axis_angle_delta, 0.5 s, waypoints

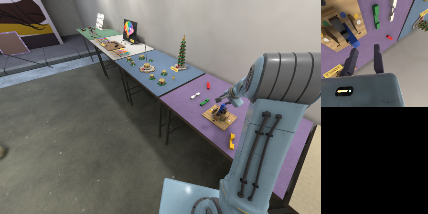R 620 -57 168, 55 23 -80, 47 71 53, 40. Camera 20 200 618, 69 14 -71, 20 -98 0

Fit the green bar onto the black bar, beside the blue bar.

position: 1.6 2.7 -0.3; rotation: 0.36 0.11 -0.93 44.2
